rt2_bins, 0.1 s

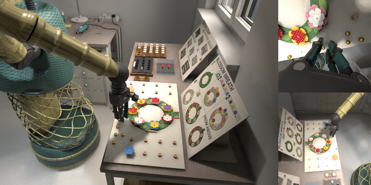R 636 -330 58, 0 0 -100, -39 -92 0, 19. Camera 856 -939 694, -17 77 -61, 98 22 0

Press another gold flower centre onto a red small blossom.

0 128 128 125 128 128 128 212
